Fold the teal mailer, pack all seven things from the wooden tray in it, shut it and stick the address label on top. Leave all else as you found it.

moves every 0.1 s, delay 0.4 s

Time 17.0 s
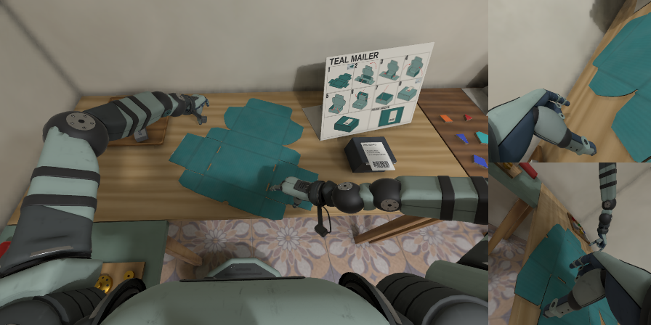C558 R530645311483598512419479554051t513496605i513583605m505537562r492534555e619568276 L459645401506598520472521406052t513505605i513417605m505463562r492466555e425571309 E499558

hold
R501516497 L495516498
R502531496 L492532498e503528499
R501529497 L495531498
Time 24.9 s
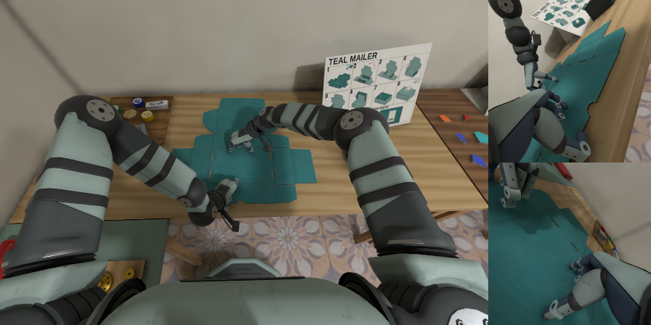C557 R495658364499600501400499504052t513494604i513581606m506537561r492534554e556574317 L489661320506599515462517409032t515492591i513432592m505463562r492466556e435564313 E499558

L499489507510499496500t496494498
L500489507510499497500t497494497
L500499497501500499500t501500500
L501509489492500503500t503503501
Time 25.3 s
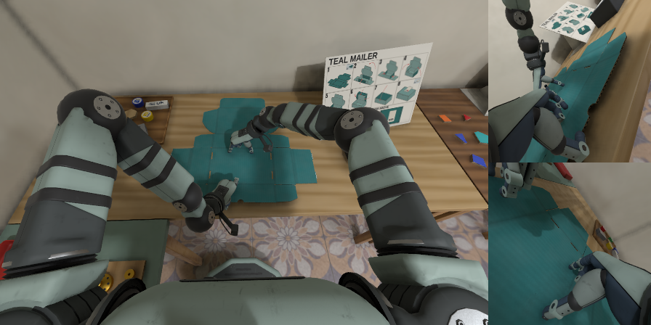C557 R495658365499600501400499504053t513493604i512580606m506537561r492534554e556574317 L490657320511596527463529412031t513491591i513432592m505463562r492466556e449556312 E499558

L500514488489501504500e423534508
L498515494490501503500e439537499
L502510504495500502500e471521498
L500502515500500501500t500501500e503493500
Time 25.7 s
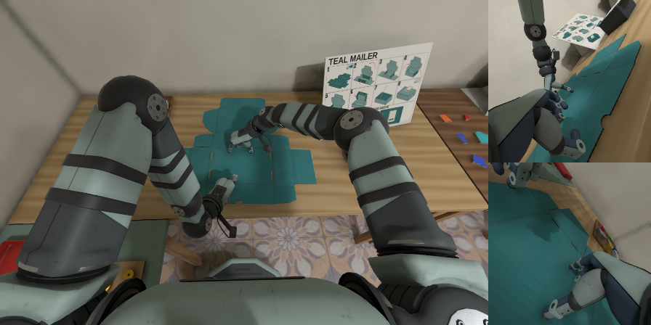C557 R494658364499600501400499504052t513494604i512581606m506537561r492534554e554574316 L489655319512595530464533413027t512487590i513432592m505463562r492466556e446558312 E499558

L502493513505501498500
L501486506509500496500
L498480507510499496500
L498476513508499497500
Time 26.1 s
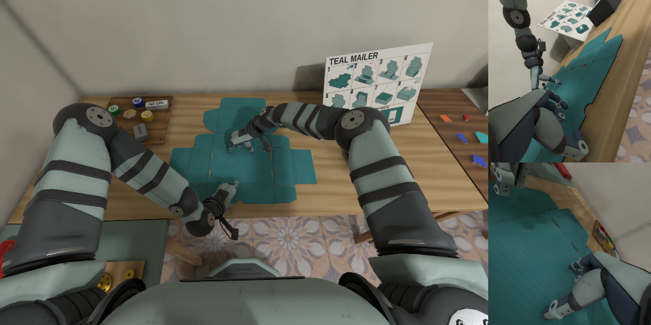C557 R495658364499600501400499504053t513493604i512580606m506537561r492534554e556574316 L490660319509597523463525411029t513489591i513432592m505463562r492466556e434565312 E499558

L499478519505500498500
L499482524e471484499
L500487529500500500500e454493501
L496494532e471495499
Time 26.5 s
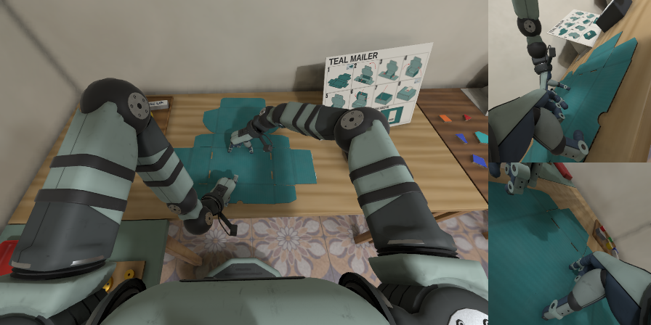C557 R495658364499600501400499504053t513493604i512581606m506537561r492534554e555574316 L489652323514593534464537414029t513489590i513432592m505463562r492466556e456551310 E499558

L496501531497500501500
L494509529493500503500
L490515528490500504500
L488519524490500504500
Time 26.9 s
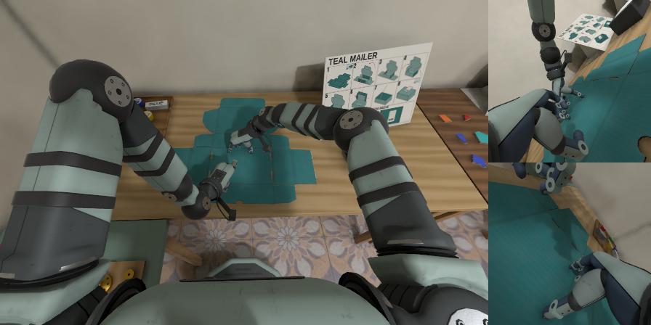C557 R495659364499600501400499504053t513493604i512581606m506537561r492534554e556574316 L489645336515592537465540415029t513489590i513432592m505463562r492466556e445546309 E499558

L491515517493500503500
L496507507
L498495494
L499484479
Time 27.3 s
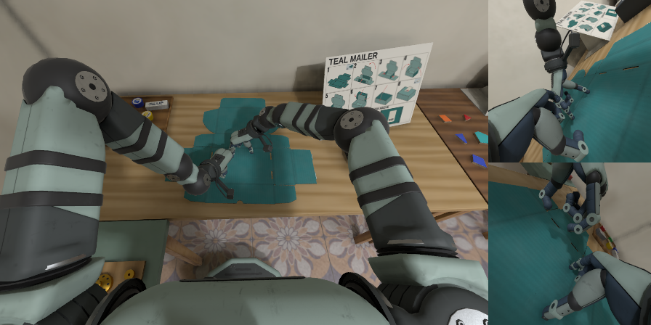C557 R495658364499600501400499504053t513493604i512581606m506537561r492534554e556574316 L485650346511596527463529411029t513489590i513432592m505463562r492466556e441547309 E499558

L499482470
L498489468
L496489472499500500500t500504502i500496502
L495483477498500501500t500505504i500495504
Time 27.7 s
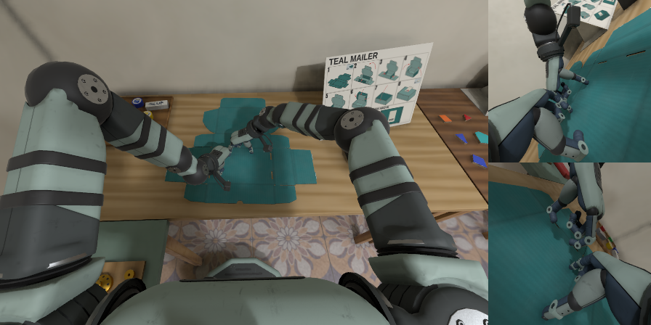C557 R495658364499600501400499504053t513493604i512581606m506537561r492534554e556574316 L483651346509597523463524410029t513489590i513432592m505463562r492466556e440544307 E499558

L486480482496503502500i500496503
L473482483493506504500
L463487482492509504500
L459492480492511504500
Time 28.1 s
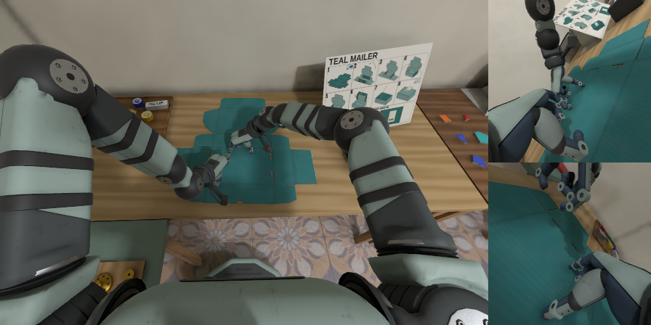C557 R495658364499600501400499504053t513493604i512581606m506537561r492534554e556574316 L482643332509597522463523410034t513492593i513429594m505463562r492466556e439537304 E499558

L457495479492513505500
L458497478492513505500
L465501477492513505500
L474507478493514504500
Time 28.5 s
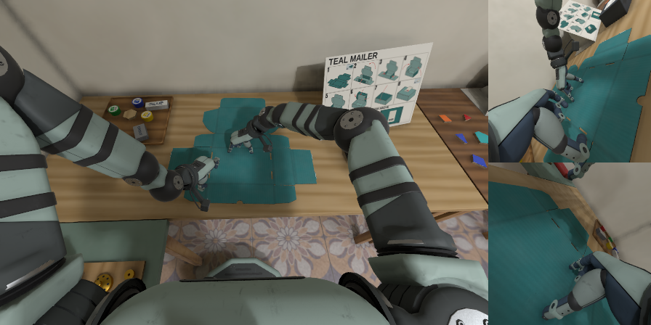C557 R495658364499600501400499504053t513493604i512581606m506537561r492534554e556574316 L469637324505599512453513413037t513494594i513427595m505463562r492466556e419529293 E499558

L486518484497511502500
L498531494502505498500
L502541504506500494500
L501545512510495491500
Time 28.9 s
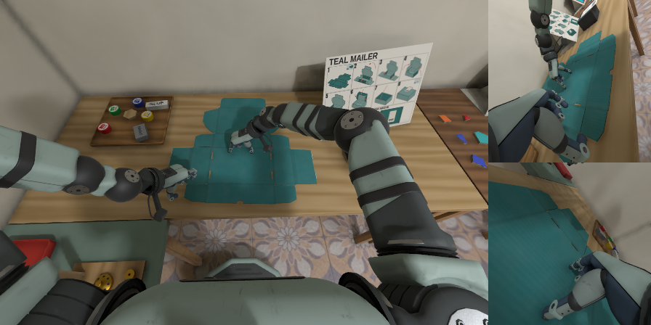C557 R495658364499600501400499504053t513493604i512581606m506537561r492534554e556574317 L451637312499600499434498425037t513494594i513427595m505463562r492466556e404528280 E499558

L498533511508493493500
L497516506504496497500
hold
L502500501
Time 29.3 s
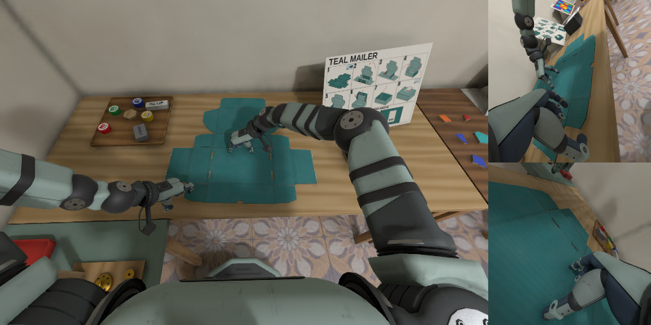C557 R495658364499600501400499504053t513493604i512581606m506537561r492534554e556574316 L451654312507600507433510427037t513494594i513427595m505463562r492466556e392550284 E499558

hold
L506492500500498500500t500497496i500504496
L514480500500497500500t500495496i500505496
L528481500500494500500
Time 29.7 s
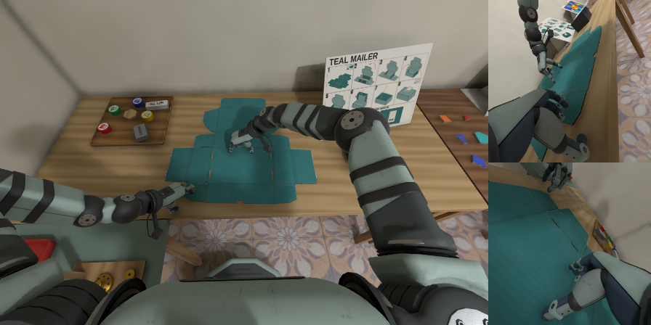C557 R495658364499600501400499504053t513493604i512581606m506537561r492534554e556574316 L450658314509599511436514425037t513494594i513427595m505463562r492466556e390557284 E499558

L543493501500490500500t500499499i500500501
L550502500501488500500t500499500i500501500
L550505499501488499500e553516545
L542505499500490499500e553506535
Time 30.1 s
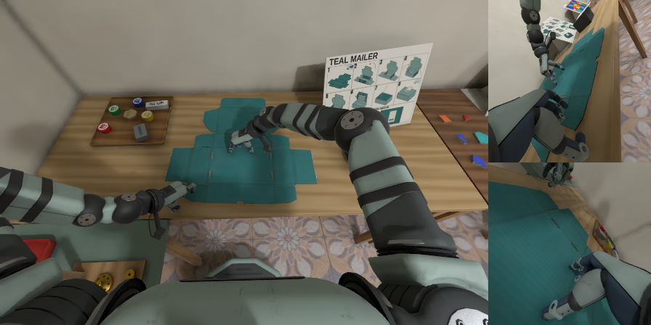C557 R495659364499600501400499504053t513493604i512581606m506537561r492534554e556574316 L455652314509599512438515423031t513490591i513431591m505463562r492466556e393553286 E499558

L530504500500493500500e543502522
L520503501501495500500e538496515
L515504500500496500500e546495514
L515505500500496500500e551499512
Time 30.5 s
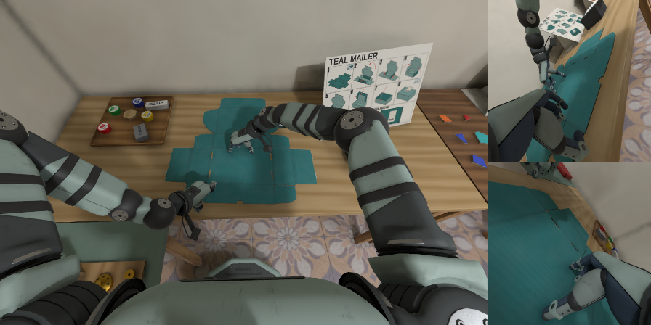C557 R495658364499600501400499504053t513493604i512581606m506537561r492534554e556574316 L477653313507599514454516413029t513489591i513432591m505463562r492466556e414558304 E499558

L515505502500496500500e545509510
L510513506500497500500e526513507
L504523509500498500500e515509503
L499519510e512500501
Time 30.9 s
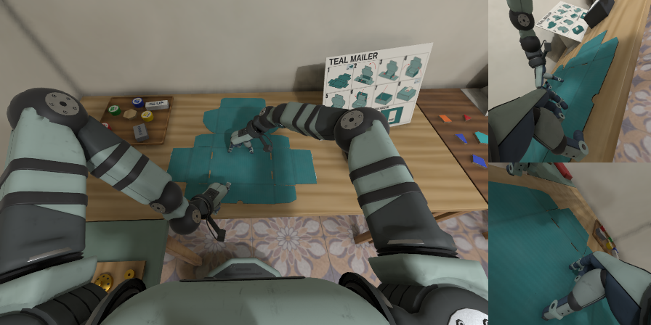C557 R495659364499600501400499504053t513493604i512581606m506537561r492534554e556574316 L485654313507599515459517410029t513489591i513432591m505463562r492466556e434558311 E499558

L499508511e507493499
L500501512e504492499
L500500512t499500500e504493499
L500500508
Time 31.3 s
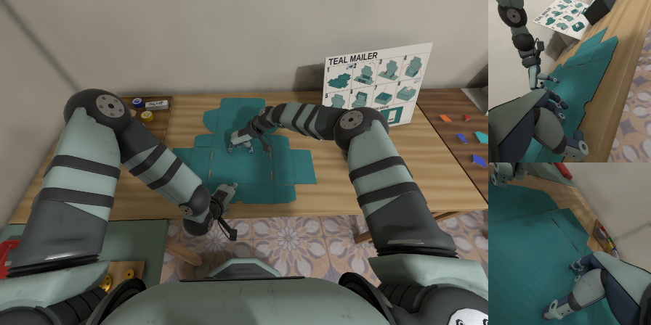C557 R495658364499600501400499504053t513493604i512581606m506537561r492534554e556574316 L488661316507599516462517409029t513489591i513432591m505463562r492466556e443561312 E499558

hold
hold
L500499503
L500498503t498498499
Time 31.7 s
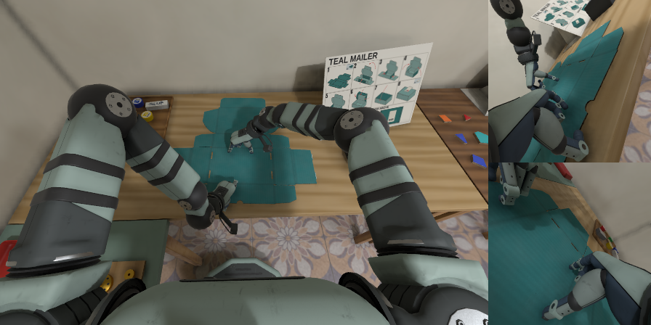C557 R495659364499600501400499504053t513493604i512581606m506537561r492534554e555574316 L488661319507599515462517409030t513490591i513432591m505463562r492466556e444558312 E499558

L500497503501500500500
L500497503t498497498
L500497503502500499500
L500497503
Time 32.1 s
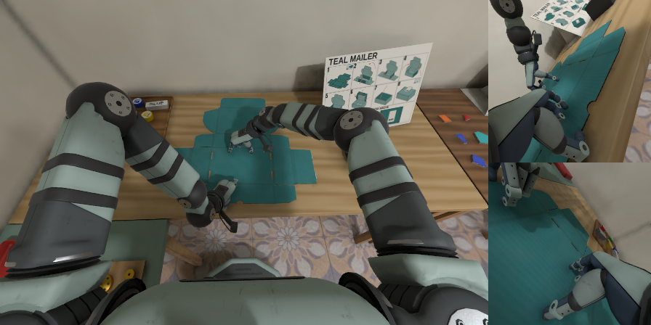C557 R495659364499600501400499504053t513493604i512581606m506537561r492534554e555574316 L488661320507599516462517409031t514491591i513432591m505463562r492466556e444557312 E499558

Lt498497498
hold
Lt498497498
Lt498497498
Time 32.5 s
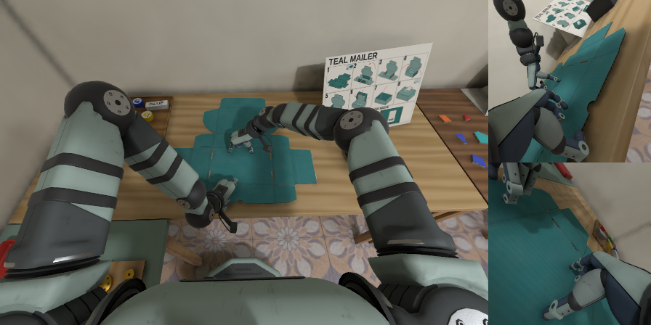C557 R495659364499600501400499504053t513493604i512581606m506537561r492534554e555574317 L488660320507598517462519409030t514490591i513432591m505463562r492466556e444557312 E499558

Lt497496498
L501497504501499500500
L501496504502499499500
L500495505503500499500
L500495505503500499500
L500495505503500499500
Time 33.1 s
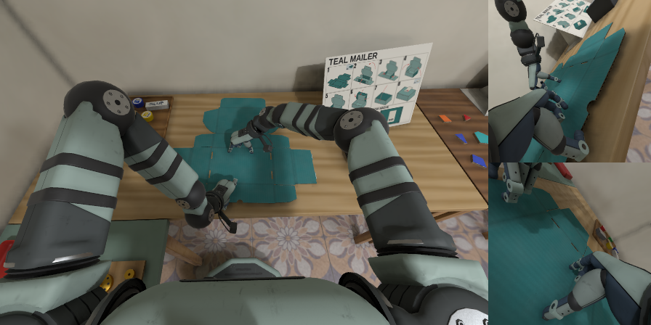C557 R495659364499600501400499504053t513493604i512581606m506537561r492534554e556574317 L488659320507598517462519409029t513489591i513432591m505463562r492466556e444557312 E499558

L500495505504500499500
L501494505504500499500t498497497
L501494505504500499500
L500496505
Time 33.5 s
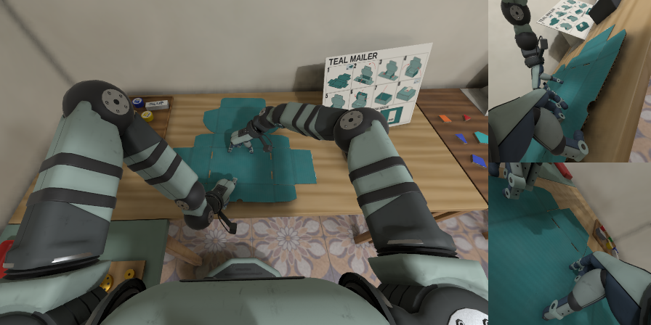C557 R495659365499600501400499504053t513493604i512581606m506537561r492534554e556574317 L488658320509597521463523410029t513489591i513432591m505463562r492466556e444556312 E499558

Lt499499499
Lt501503501
L500500500
hold
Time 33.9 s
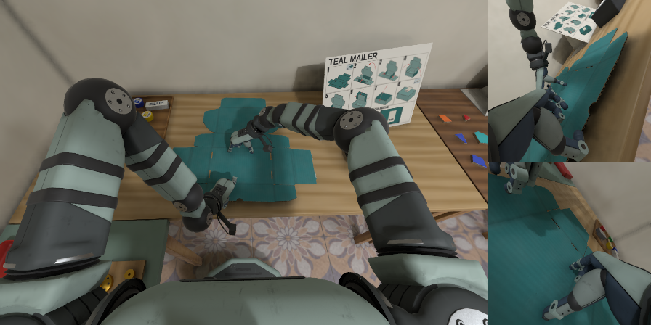C557 R495659364499600501400499504053t513493604i512581606m506537561r492534554e556574317 L488656321510596526463528411026t512486590i513432591m505463562r492466556e446555312 E499558

Lt501501500
L501501502t501501500
hold
L500501502
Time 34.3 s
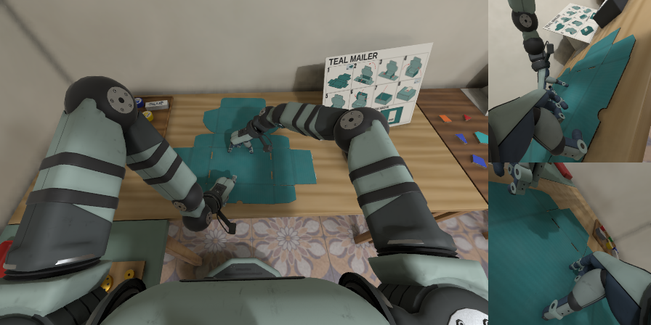C557 R495659364499600501400499504053t513493604i512581606m506537561r492534554e556574316 L488655321510596526463528411028t512488590i513432591m505463562r492466556e446554311 E499558

L500501501
L500501501500500499500
hold
L501501498499500500500
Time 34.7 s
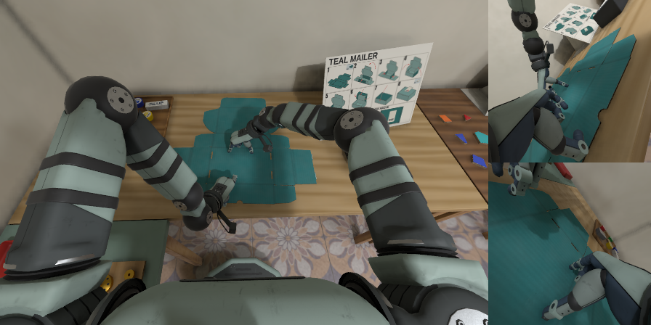C557 R495659364499600501400499504053t513493604i512581606m506537561r492534554e556574316 L488656321510596526463528411029t513489590i513432591m505463562r492466556e447554311 E499558

R504518496 L500504492496501502500
L499508489495501502500
L500513491496501502500
L500514498
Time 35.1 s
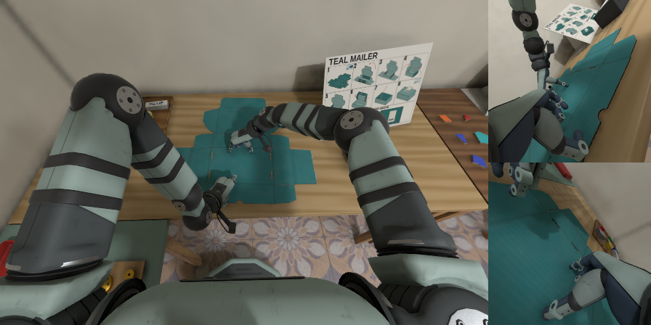C557 R495659364499600501400499504053t513493604i512581606m506537561r492534554e555574316 L488656321511596525463527411029t513489590i513432591m505463562r492466556e448554311 E499558

L500508505
L501502510499500500500e501496499
L501501511e499496499
L500501510
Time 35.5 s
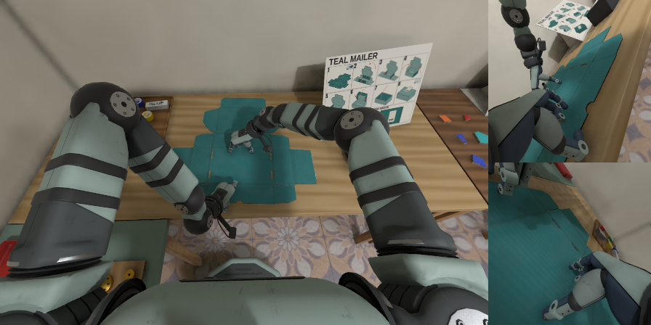C557 R495659364499600501400499504053t513493604i512581606m506537561r492534554e556574316 L488661317508598520461522410029t513489590i513432591m505463562r492466556e447558312 E499558

hold
Lt498498500
hold
Lt497497499
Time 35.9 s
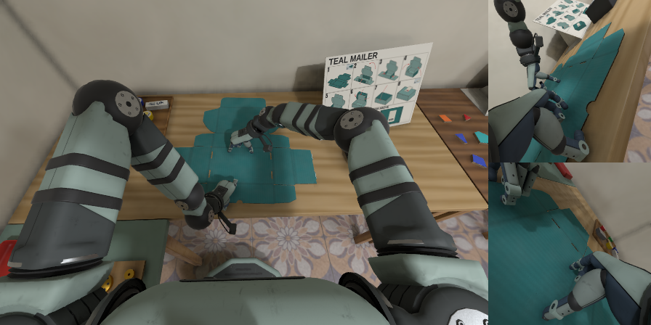C557 R495658365499600502400499504053t512493604i511581606m506537561r492534554e556574317 L488661321508598518461520410031t515491591i513432591m505463562r492466556e448556312 E499558

L501501506502500499500
L501499505505500498500t496496499
L501496504508500497500
L500494504510499496500t496495499
R504518497 L499490505512499495500t495495498
L498488506514499495500e560500484
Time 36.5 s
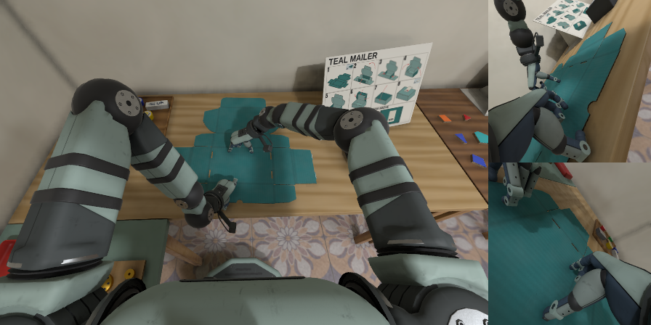C557 R495658365499600502400499504053t512493604i511581606m506537561r492534554e556574317 L488660321509597521461523411031t515491591i513432591m505463562r492466556e450556312 E499558

L499487507513500496500t495494498e529502491
L500487508509500496500e507500497
L500489509506500497500t496494497e502498498
L500495507503500499500t498496498e500499499
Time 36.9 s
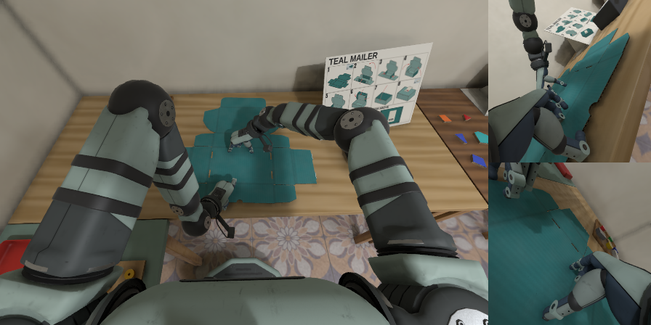C557 R495658365499600502400499504053t512493604i511581606m506537561r492534554e555574317 L488657320515593534463537414031t514491591i513432591m505463562r492466556e472555307 E499558

Lt502502500e499501500
L500500500t503504501
hold
R504516495i501499501 L500500501498500501500t501504502i500497501
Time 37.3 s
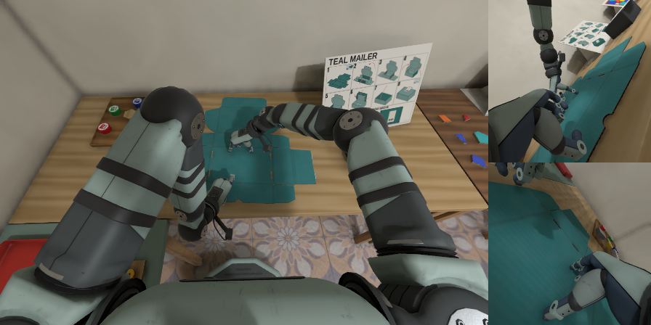C557 R495659365499600502400499504053t512493604i511581606m506537561r492534554e555574316 L488652323519588544466548419025t510485589i513432591m505463562r492466556e474555306 E499558

R504509496498500499500i501500500 L499500504491501504500t502507505i500494505
R503502496498501499500t501501500i502501500m499500501r500500501 L499499506485501506500t500510509i500491509
R502495497i502502500e506499500 L499498505484501507500t500511511i500490511
R501489497500501500500e507495500 L499497503484501507500t500509509i500492508e463475501
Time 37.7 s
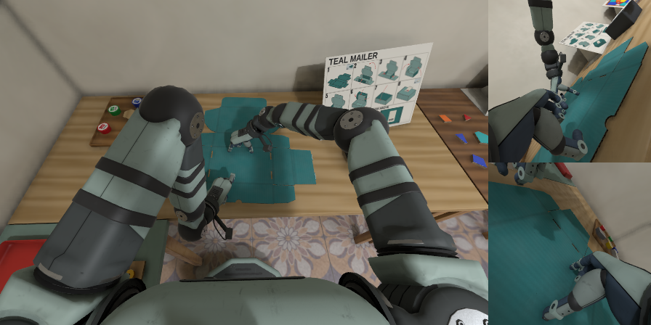C557 R495658364499600501400499504053t512493604i511582606m506537561r492534554e555573316 L488652322518588543465547419029t513489591i513432592m505463562r492466556e473554306 E499558

R502483498500502501500t500498500i501501500 L499497503484501507500t502505505e465479501
R505482500501505501500t500499500 L495496507487501506500t500502502i500499502
R514489502501510501500 L489497513493503503500t499501500
R521491505501514502500 L484495520498504501500
